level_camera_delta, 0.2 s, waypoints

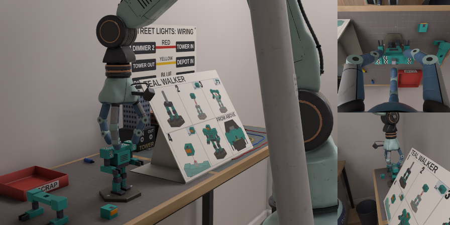R -116 232 939, 0 100 -1, -91 0 -41, 53, tips 0 -35 146, 30 17 147, -29 17 147. Base. Camera 370, 0 17 98, 100 1 0

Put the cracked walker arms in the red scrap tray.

R500511500501500500499t500500500i500500500m500500500
